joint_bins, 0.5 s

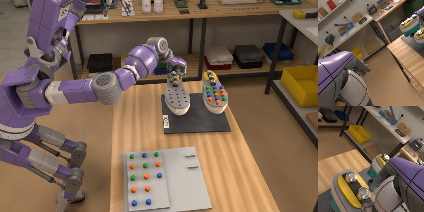R joints 133 19 -81 68 75 -71 30, 682 -20 168, 0 1 -100, 93 36 0, 16, tips 15 25 124, 15 69 125, 6 43 75, -10 40 66. L joints 159 70 -67 105 95 -110 35, 421 330 358, 0 0 -100, -100 0 0, 96, tips 15 12 123, 21 -106 124, 4 -106 125, -13 -107 122. Torso joints 301. Base. Camera 494 -1205 911, 7 79 -60, 100 -10 -1

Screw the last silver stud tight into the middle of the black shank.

128 124 128 128 126 127 132 43 128 128 128 128 128 128 128 128 128 128 128 128 128 128 128 128 128 128 128 255 128 128 128 128 128 128 128 128 128 128 128 128 128 128 128 128
